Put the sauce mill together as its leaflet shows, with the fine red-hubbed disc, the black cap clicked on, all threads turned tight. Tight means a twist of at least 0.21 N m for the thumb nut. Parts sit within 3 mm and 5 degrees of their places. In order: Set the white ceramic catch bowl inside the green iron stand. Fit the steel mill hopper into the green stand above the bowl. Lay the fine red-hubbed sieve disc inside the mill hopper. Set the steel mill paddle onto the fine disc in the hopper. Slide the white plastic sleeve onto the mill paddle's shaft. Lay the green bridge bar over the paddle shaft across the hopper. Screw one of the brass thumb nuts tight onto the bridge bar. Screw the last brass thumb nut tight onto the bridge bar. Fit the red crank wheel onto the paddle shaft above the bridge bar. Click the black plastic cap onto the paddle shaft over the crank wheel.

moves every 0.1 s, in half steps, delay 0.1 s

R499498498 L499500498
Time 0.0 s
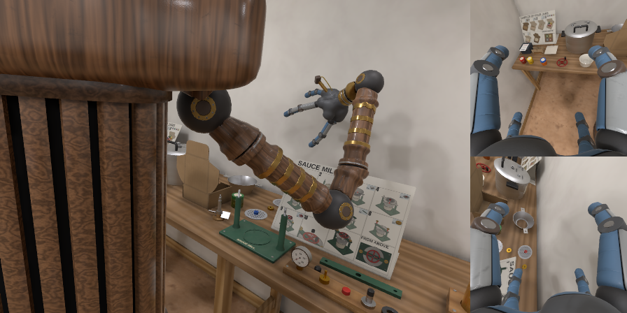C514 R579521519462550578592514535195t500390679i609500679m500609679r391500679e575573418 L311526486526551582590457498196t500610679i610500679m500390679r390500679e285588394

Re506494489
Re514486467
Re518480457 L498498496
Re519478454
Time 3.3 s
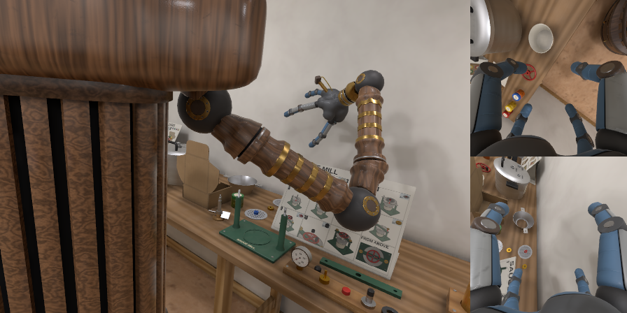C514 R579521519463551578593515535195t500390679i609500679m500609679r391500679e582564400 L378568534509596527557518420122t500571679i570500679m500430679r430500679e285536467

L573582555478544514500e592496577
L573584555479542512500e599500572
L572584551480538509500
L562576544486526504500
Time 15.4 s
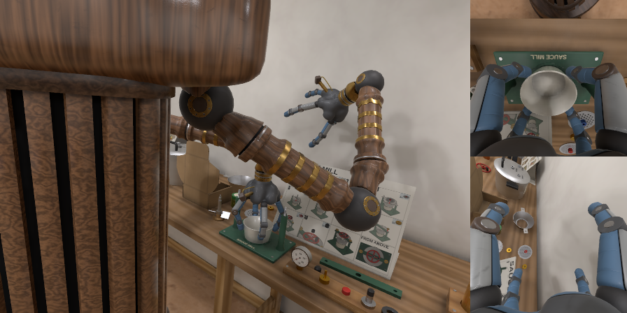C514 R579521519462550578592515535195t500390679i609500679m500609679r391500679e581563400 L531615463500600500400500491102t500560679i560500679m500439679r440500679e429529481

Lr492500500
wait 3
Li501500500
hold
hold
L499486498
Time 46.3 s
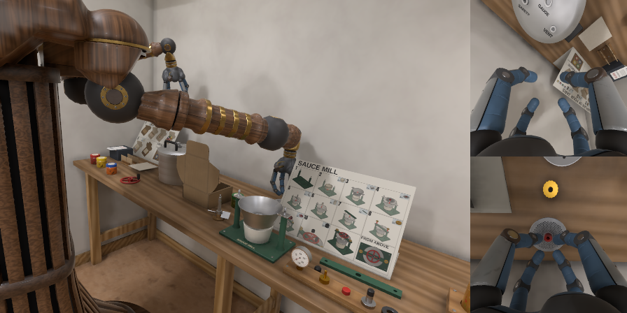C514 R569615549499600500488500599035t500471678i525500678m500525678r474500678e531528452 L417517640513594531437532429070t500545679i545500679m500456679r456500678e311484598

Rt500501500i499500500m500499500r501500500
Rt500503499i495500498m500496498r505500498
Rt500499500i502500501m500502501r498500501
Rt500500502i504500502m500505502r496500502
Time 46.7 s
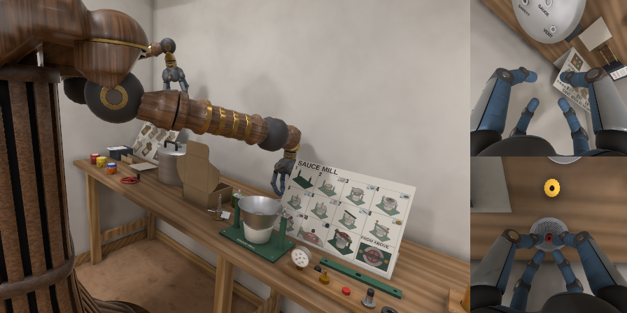C514 R570615548500600500488500599029t500473677i522500676m500522676r477500676e531529452 L417517640513594531437532429070t500545679i545500679m500456679r456500678e311484598

Rt500499502e497510508
R497508497m500503501
R494518496
R497526497500498500500i501500500
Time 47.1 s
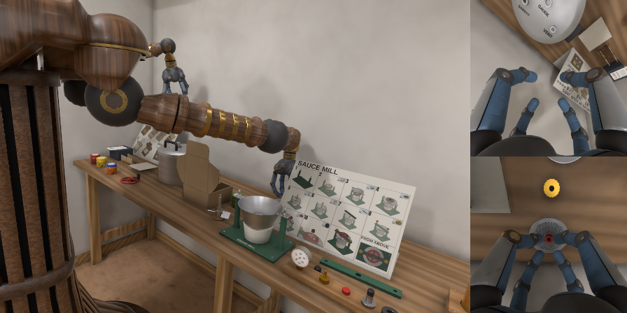C514 R569617549500600500488500599035t500472679i527500679m500527679r472500679e531531451 L417517640513594531437532429070t500545679i545500679m500456679r456500678e311485598

R498534496
R498528496
R498518496
R499508498
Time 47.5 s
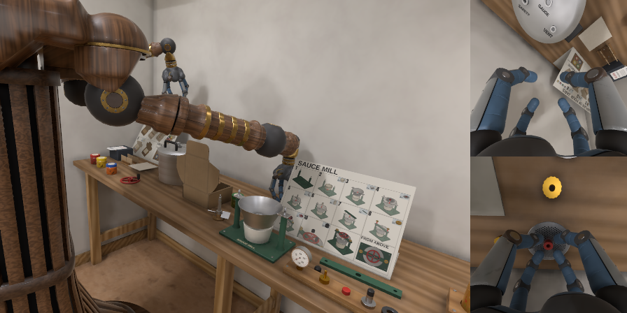C514 R569623548500600500487500599035t500472679i528500679m500527679r472500679e530534453 L417517640513594531437532429070t500545679i545500679m500456679r456500678e311485598

hold
hold
hold
Rt500505500i495500500m500495500r505500500
hold
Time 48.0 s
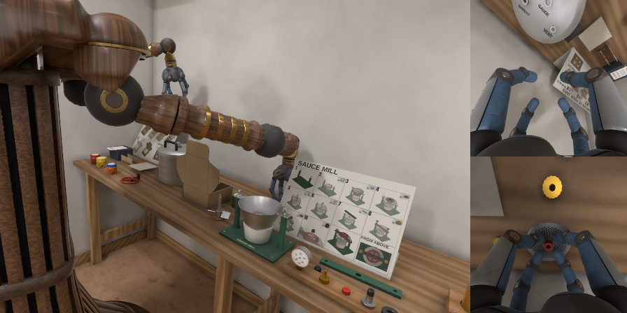C514 R569623548500600500487500599035t500473679i528500679m500527679r472500679e530535453 L417517640513594531437532429070t500545679i545500679m500456679r456500678e311485598

Rt500505500r505500500
Rt500505500i495500500m500495500r505500500
Rt500505500i495500500m500495500r505500500
Rt500505500i495500500m500495500r505500500
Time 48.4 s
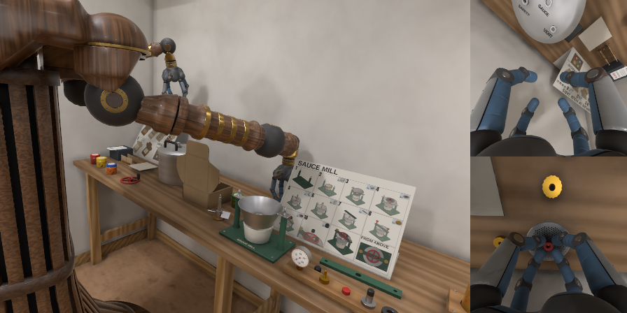C514 R569623548500600500487500599023t500479679i522500679m500521679r478500679e530535453 L417517640513594531437532429070t500545679i545500679m500456679r456500678e311485598

Rt500500499i495500500m500495500r505500500
Ri500500499m500495500r505500500
Rt500502499i498500499m500499499r501500499
Rt500508497i492501496m500494496r507501496
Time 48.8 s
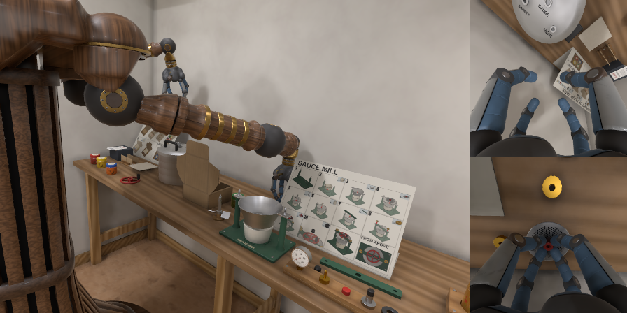C514 R569623549500600500487500599018t500479679i520500679m501517680r482499680e530534453 L417517640513594531437532429070t500545679i545500679m500456679r456500678e311485598

Rt500512495i484500492m499488493r512501492
Rt500514493i481500490m500483490r517500490
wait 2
R498488496
R498470496
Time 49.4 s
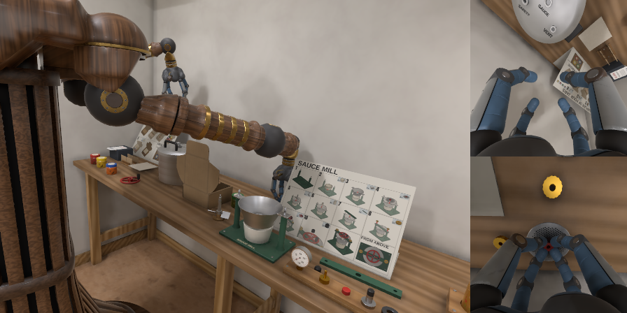C514 R569624548500600500487500599015t500482678i518501678m500517678r484500678e530535453 L417517640513594531437532429070t500545679i545500679m500456679r456500678e311485598

R495442494e511470491
R488418488i483497491e518460481
R479400472e525456464
R465392461501502502500e529454447
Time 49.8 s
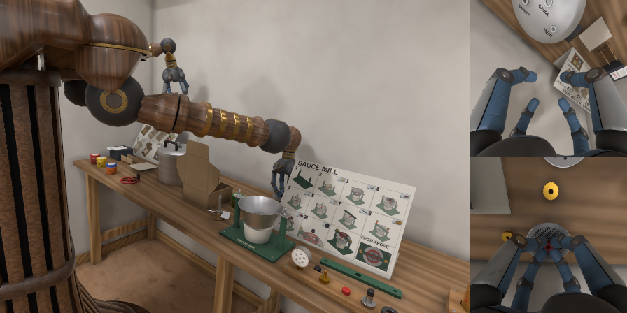C514 R567610547501600500487500599014t500482678i517502678m499516678r483499678e535526446 L417517640513594531437532429070t500545679i545500679m500456679r456500678e311485598

R448400444e530460431
R435416431e528470426
R427436421e523480421
R422450415499502503500i483496491m503484491r516502491e519486421
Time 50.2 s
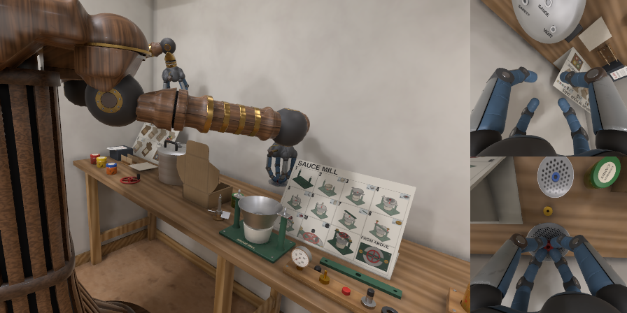C514 R557592536501600501488499599014t500482678i517501678m499516678r483499678e540520432 L417517640513594531437532429070t500545679i545500679m500456679r456500678e311485598

R422460406e515494416
R428464399e511492418
R440466393e508492411
R452466386497502503500e502496404
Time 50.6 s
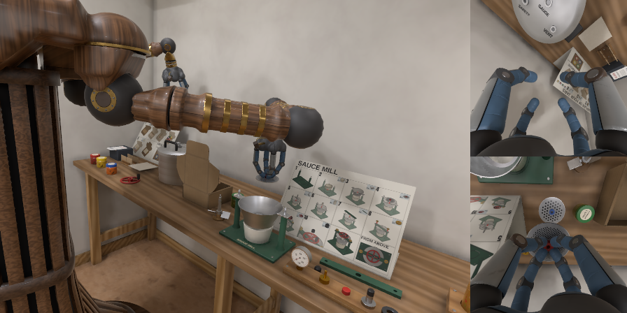C514 R540582517502600501489499599014t500482678i518501679m500516678r484500678e544517411 L417517640513594531437532429070t500545679i545500679m500456679r456500678e311485598

R469466380e497494398
R479470378e491492394
R487478374i483496490e484498388
R492488376499502503500e476500385
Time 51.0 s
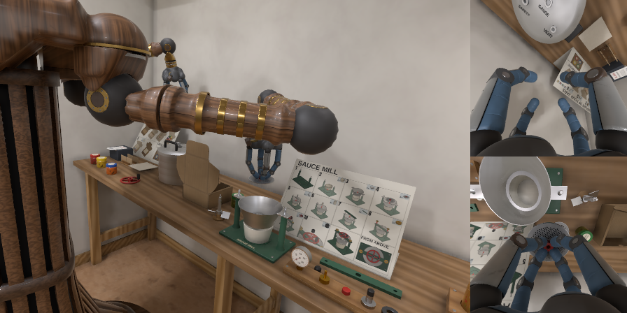C514 R533575491501600501490499599014t500482678i518501679m500516678r484500678e543515387 L417517640513594531437532429070t500545679i545500679m500456679r456500678e311485598

R493512389
R495532408
R498558437
R499574463
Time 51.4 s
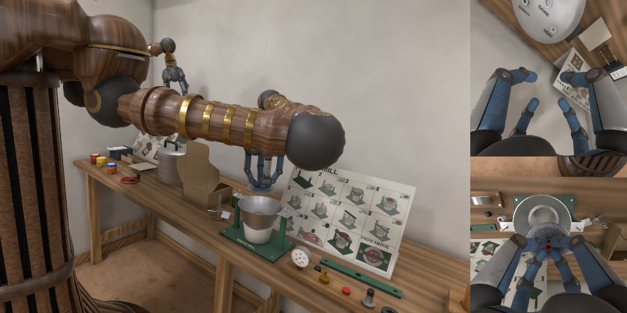C514 R531578468501600501491499600014t500482679i518500679m500516678r483500678e537518363 L417516640513594531437532429070t500545679i545500679m500456679r456500678e311485598

R497574484e490538492
R498564495e495528502
R499546498
R499530498
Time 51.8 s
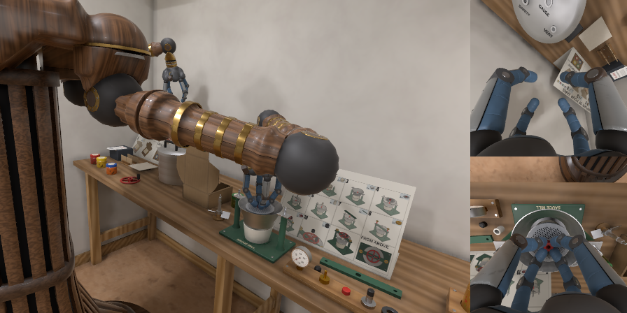C514 R531594463500600501491499600014t500482679i518500679m500516678r483500678e534527358 L417517640513594531437532429070t500545679i545500679m500456679r456500678e311485598

R499514498
hold
hold
hold
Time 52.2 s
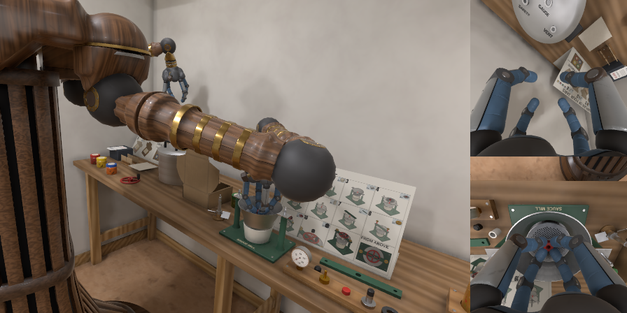C514 R531598463500600500491500600014t500482679i518500679m500516678r483500678e533529358 L417517640513594531437532429070t500545679i545500679m500456679r456500678e311485598

hold
Ri482496489m503484491r516501491
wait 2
R499506498
R500514500
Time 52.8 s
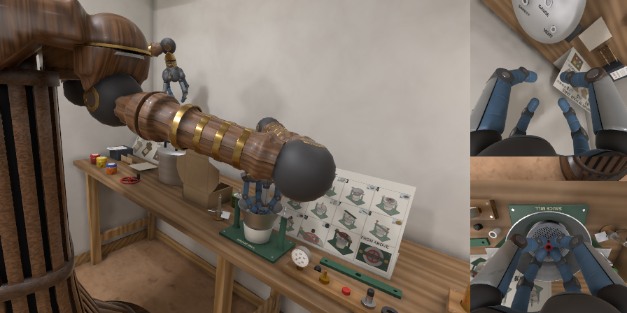C514 R531598463500600501491500600014t500482679i518500679m500516678r483500678e533529358 L417517640513594531437532429070t500545679i545500679m500456679r456500678e311485598

R500520500
R497522499
R497518497
R499512498
